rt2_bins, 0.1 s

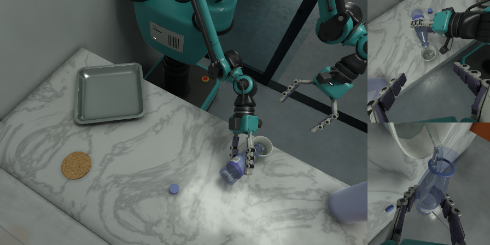R 512 535 102, 80 42 -43, 14 57 81, 54. L 308 608 192, 48 -21 -85, -41 -91 0, 116. Camera 810 459 821, -42 -19 -89, -50 86 5

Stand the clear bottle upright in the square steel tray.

0 128 128 122 132 139 128 142 128 128 128 128 128 128 0
